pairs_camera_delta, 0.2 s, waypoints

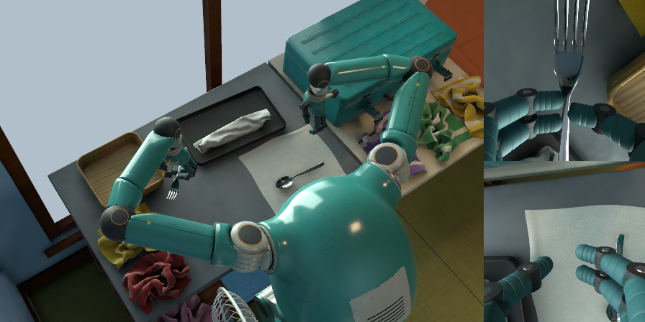R 224 -119 1938, -1 55 84, 52 72 -46, 22, tips 0 -20 146, 12 19 147, -12 19 147. L -191 42 1834, 5 54 84, -98 -14 15, 3, tips 0 12 129, 12 -8 130, -12 -9 130. Base. Camera 2466, 2 -52 -85

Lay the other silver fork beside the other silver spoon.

R: position x=+0 y=+0 z=+0 thumb thumb_x=+0 thumb_y=+0 thumb_z=+0 index index_x=+0 index_y=+0 index_z=+0 middle middle_x=+0 middle_y=+0 middle_z=+0 | L: position x=+7 y=+0 z=+0 rotation rx=+0.3 ry=+0.9 rz=+0.5 grip=-3 thumb thumb_x=+0 thumb_y=-3 thumb_z=-2 index index_x=+0 index_y=+4 index_z=-2 middle middle_x=+0 middle_y=+4 middle_z=-2 | base forward=+0 left=+0 turn_left=+0.0
